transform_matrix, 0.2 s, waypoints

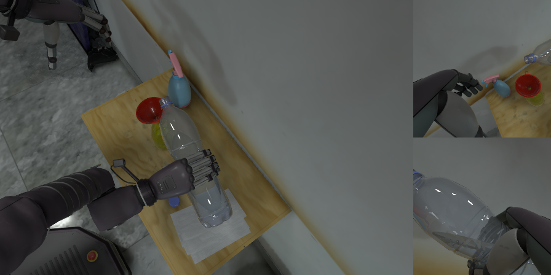R 718 -50 194, 81 10 -58, 57 -33 75, 27, tips 19 21 137, 20 66 138, 4 61 138, -13 68 136, -28 87 121. L 597 267 365, 0 0 -100, -100 0 0, 114, tips 15 24 137, 21 -109 141, 4 -109 141, -13 -110 136, -28 -111 118. Camera 562 -266 870, 27 34 -90, 82 -57 3
right matrix: 0.117 0.575 0.810 0.718 0.937 -0.334 0.102 -0.050 0.329 0.747 -0.577 0.194; gripper: 0.027; thumb: 0.019 0.021 0.137; index: 0.020 0.066 0.138; middle: 0.004 0.061 0.138; ring: -0.013 0.068 0.136; little: -0.028 0.087 0.121
left matrix: 0.000 -1.000 -0.002 0.597 -1.000 0.000 -0.001 0.267 0.001 0.002 -1.000 0.365; gripper: 0.114; thumb: 0.015 0.024 0.137; index: 0.021 -0.109 0.141; middle: 0.004 -0.109 0.141; ring: -0.013 -0.110 0.136; little: -0.028 -0.111 0.118

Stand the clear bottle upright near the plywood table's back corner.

right matrix: 0.163 0.533 0.831 0.730 0.870 -0.475 0.133 -0.065 0.465 0.701 -0.541 0.202; gripper: 0.013; thumb: 0.019 0.054 0.128; index: 0.020 0.049 0.135; middle: 0.004 0.059 0.137; ring: -0.012 0.064 0.134; little: -0.028 0.085 0.121
left matrix: 0.000 -1.000 -0.001 0.597 -1.000 0.000 0.000 0.267 0.000 0.001 -1.000 0.365
